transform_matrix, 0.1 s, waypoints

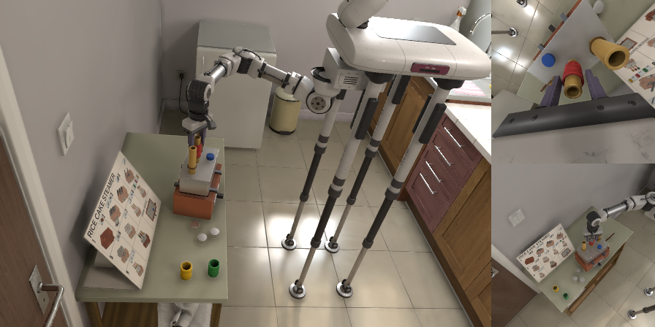R 733 210 272, 0 0 -100, 65 76 0, 46. Base. Camera 715 1347 1113, -12 -77 -62, -99 6 12
matrix: -0.756 0.654 0.002 0.733 0.654 0.756 -0.001 0.210 -0.002 0.001 -1.000 0.272; gripper: 0.046
base: 0.000 0.000 0.000

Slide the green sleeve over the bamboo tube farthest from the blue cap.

matrix: -0.756 0.654 0.002 0.725 0.654 0.756 -0.002 0.220 -0.002 0.000 -1.000 0.325
